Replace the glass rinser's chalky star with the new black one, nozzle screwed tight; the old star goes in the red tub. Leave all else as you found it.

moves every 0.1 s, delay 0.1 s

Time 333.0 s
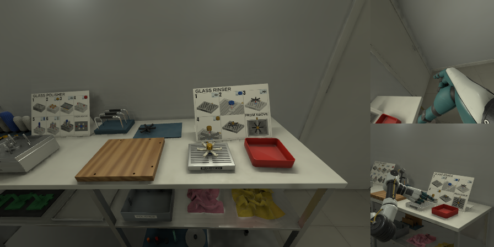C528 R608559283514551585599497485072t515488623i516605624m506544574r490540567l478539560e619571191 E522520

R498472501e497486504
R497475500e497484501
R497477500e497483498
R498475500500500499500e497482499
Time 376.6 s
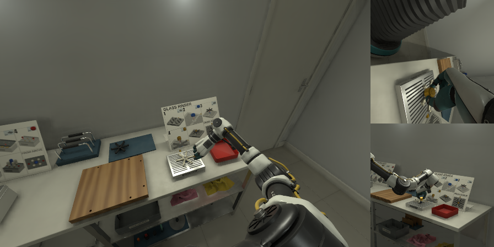C536 R516654379463587532435500424010t514531624i515567625m507545563r490543556l478542551e571607311 E464536

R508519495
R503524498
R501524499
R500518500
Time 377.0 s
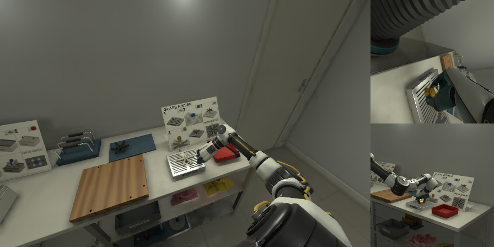C536 R521662378464587535430500429010t514531624i515567625m507545563r490543556l478542551e578606307 E464536

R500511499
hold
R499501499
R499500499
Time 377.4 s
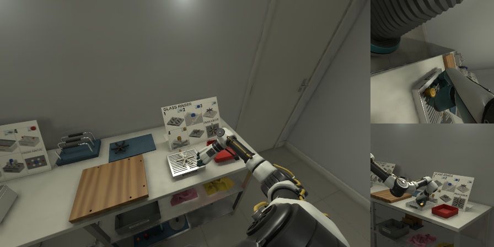C536 R521666378464587535430500429010t514531624i515567625m507545563r490543556l478542551e575609306 E464536

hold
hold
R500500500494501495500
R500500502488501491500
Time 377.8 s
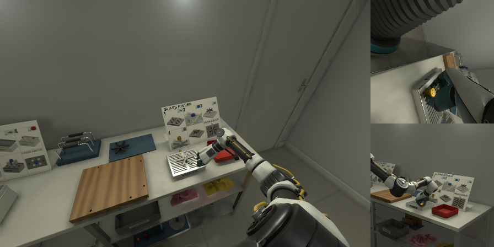C536 R521666378464587535430500429009t514531624i515567625m507545563r490543556l478542551e575609306 E464536

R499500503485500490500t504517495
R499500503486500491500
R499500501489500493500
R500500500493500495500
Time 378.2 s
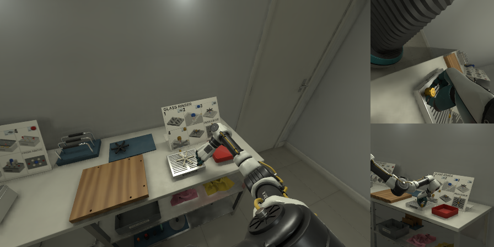C536 R521667379475595518430495429009t515531624i515567625m507545563r490543556l478542551e564611312 E464536

R501500499496500497500
R501500499
hold
R500500499500500499500
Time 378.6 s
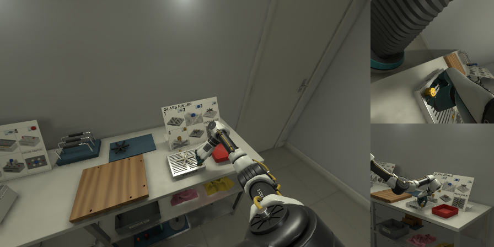C536 R521667379478597513429494429009t514532624i515567625m507545563r490543556l478542551e558611315 E464536

hold
hold
R500498499
hold
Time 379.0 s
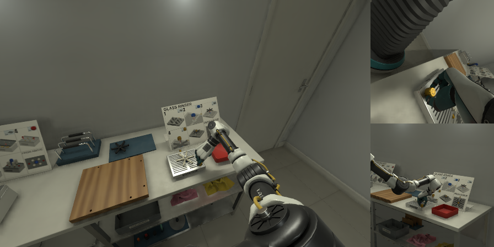C536 R521667379479597513429494429009t514532624i515567625m507545563r490543556l478542551e558611315 E464536

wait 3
R499498498
hold
hold
R500498499
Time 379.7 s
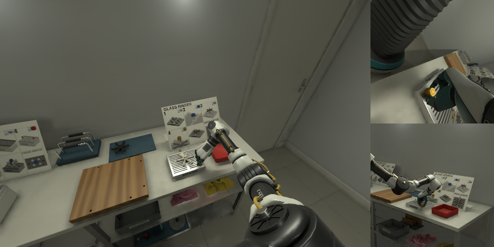C536 R521667378479597513429494429010t515531624i515567625m507545563r490543556l478542551e558611315 E464536

Rt501513496i502487496
R500500499t501504499i501495499
R500501499500499500500t500499500i500501500
Rt500497500i500503500
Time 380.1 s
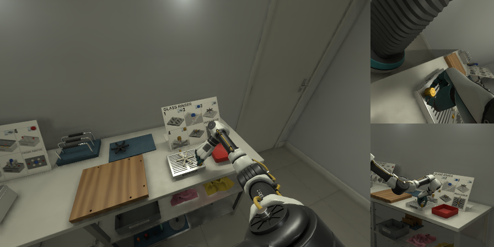C536 R521667379479597513429494429010t515531624i515568625m507545563r490543556l478542551e558611315 E464536

R500500499500498500500t500495500i500505500
R500499499t500481500i500515500m500499505r500498503l500499504
R500497499t501478500i500513500m500498507r500497504l500499503
R499490498500501500500t501478499i500506500m500498508r500498506l501498506
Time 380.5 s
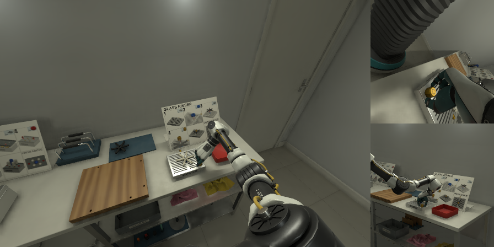C536 R521667379479597512431494428025t514521625i515578626m507544565r490542558l478541552e557611315 E464536

R498481498500502500500t500494500m500500506l500500503
R495471499501502501500t500503500m500501504l500500503
R489466501503500502500m500501503r500500502l500500502
R475473505508498505500t500504500r500500502
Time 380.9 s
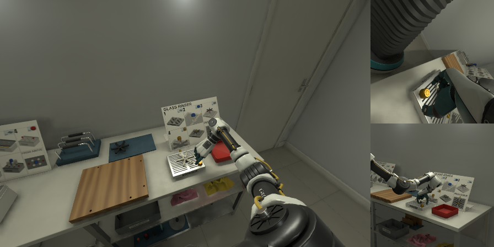C536 R520660379479597513429494429037t515510624i515581626m507543573r490541563l478540557e560610315 E464536

R462485508512496508500t500502500r500500502
R457496509512495509500r500500502l500500501
R462499508511496508500
R472499506508497506500
